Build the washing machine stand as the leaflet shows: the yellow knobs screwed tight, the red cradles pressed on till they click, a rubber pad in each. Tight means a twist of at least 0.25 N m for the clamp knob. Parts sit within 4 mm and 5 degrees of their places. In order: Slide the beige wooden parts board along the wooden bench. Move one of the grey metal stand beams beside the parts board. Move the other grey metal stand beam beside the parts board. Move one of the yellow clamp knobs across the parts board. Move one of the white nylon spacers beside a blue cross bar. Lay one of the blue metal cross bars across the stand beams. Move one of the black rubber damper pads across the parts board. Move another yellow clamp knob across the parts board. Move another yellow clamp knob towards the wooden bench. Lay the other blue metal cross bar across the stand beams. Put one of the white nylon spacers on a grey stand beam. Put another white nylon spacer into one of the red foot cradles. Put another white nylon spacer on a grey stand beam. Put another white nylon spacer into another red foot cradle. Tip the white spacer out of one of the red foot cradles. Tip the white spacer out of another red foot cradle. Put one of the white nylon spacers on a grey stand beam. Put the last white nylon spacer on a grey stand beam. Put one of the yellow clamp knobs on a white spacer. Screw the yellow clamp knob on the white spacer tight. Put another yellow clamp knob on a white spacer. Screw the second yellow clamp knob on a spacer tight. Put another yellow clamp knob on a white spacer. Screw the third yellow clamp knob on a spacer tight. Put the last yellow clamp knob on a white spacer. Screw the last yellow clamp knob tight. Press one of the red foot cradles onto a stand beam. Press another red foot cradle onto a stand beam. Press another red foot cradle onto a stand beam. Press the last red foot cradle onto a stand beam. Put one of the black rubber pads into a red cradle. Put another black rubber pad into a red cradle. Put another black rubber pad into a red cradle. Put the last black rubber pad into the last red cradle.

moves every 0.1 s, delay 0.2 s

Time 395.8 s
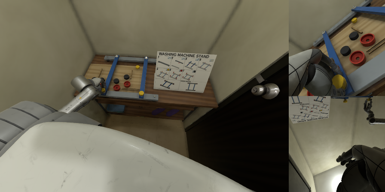C558 R571632213549418528441491580104t509490633i525612635m507613635r489613631e533604138 L422660364498600500482500402028t515472634i526428635m506428635r489456567e378616262

L500498501500503499500t502474492i498513497m500512496r500499497
Lt501479494i498511497m500510497r500499497
Lt501485496i499508498m500507498r500499497
Lt500488497i499506498m500506498r500499499
L501499501500499500500t500496499i500502499m500502499r500500501
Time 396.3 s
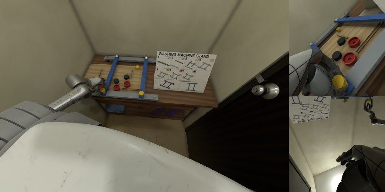C558 R571632213549418528441491580104t509490633i525612635m507613635r489613631e533604137 L421660364499600500461500408029t515472634i526428636m507427636r489455562e368603265

L501499500500498500500t500499500i500499500m500500499r500501502
L501499500500497500500t500499500m500499500
L500499500500494500500t500499500i500499500
L501499500500476500500t500500499i500499500m500499500
L501500500500456500500t500502500i500497500m500497500
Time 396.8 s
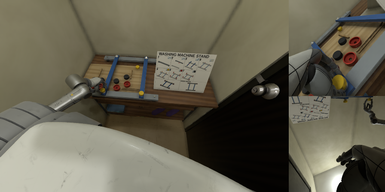C558 R571632213549418528441491580104t509490633i525612635m507613635r489613631e533604137 L421660364500600500464500407032t514475634i526426636m507426636r489456563e369604264

L502500500500443501500t499505500i500495500m500496500r500500503e565565497
L503499501500441501500t499503500i500497500r500501505
L503499501500441501500t500501500m500499500r500501506
L502500500500445501500t500498500r500500505
L503500500499464502500r500500503
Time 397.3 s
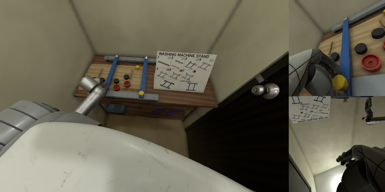C558 R571632213550418528441491580104t509490633i525612635m507613635r489613631e533604138 L421660364501600501545500411041t514478634i526422636m507422636r489456567e392628262

L502500500499485502500i499500500r500500502
hold
L500499499
hold
hold
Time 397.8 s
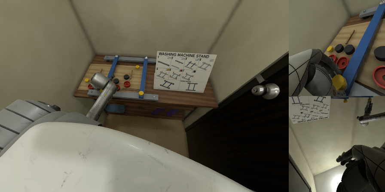C558 R571632213550418528441491580104t509490633i525612635m507613635r489613631e533604137 L421660364500600500578500437038t514476634i525422636m507422636r489457571e412638269

L501500501500501500500t501496500i500504500m500504500
L500500500500502500500t501495500i500506500m500506500
L500499500500503500500t501495500i500506500m500506500
L500499500500506500500t500499500i500501500m500501500e489496497
L500500500500524501500t501483496i499507498m500508497r500500499
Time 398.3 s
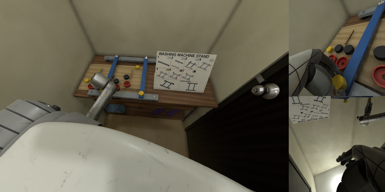C558 R571632213550418528441491580104t509490633i525612635m507613635r489613631e533604137 L421660364500600500577500436032t515474634i525426636m507426636r489457571e411638269

L500500499500545501500t503468489i498514495m499514493r500500497
L499499499500557500500t504462485i498517494m499517492e429457476
L498499499500559499500t504464486i498515495m499516493r500500497
L498499500500559499500t504464486i498516495m500517493r500500497
L499498501500555499500t504465487r500500497
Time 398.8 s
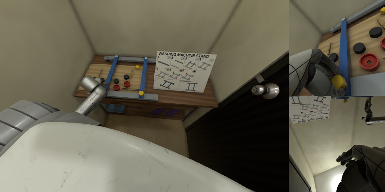C558 R571632213549418528441491580104t509490633i525612635m507613635r489613631e533604138 L422660364498600500523500403027t515472634i525429635m506427635r489457568e392628263

L499498501500535499500t503467488i499514496m500516494r500500497
Lt503470490i499512497m499514495r500499497
Lt502473491i498511497m499513495r500499497
Lt502475492i498510497m500512496r500499497
Lt501482495i499507498m500509497
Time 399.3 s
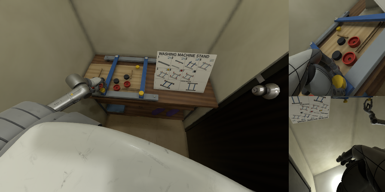C558 R571632213549418528441491580104t509490633i525612635m507613635r489613631e533604137 L422660363499600500462499408028t515472634i526429635m507427635r489456563e368603265

Lt500494499i500503499m500503499r500500501
L500499501500499500500t500501500i501500500m499500500
L500499501500498500500
L500499501500494500500i500499500m500499500
L500499501500475500500t500500499i499499500
L501499500500455500500t500502500i499497500m500497500
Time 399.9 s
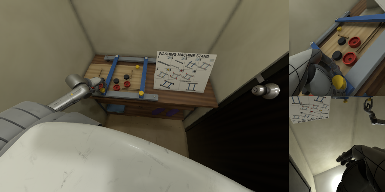C558 R571632213549418528441491580104t509490633i525612635m507613635r489613631e533604137 L422660364500600500463500407031t514474634i527428635m506426636r489456563e368603265

L501499500501444501500t499504500i499495500m500495500r500501503
L502499500501441501500t500503500i499495500m500496500r500501505
L502500500500441501500t500501500i500497500m500499500r500501506e573548522
L503500500499445501500t500499500m500501500r500500505
L503500500499464502500i500501500
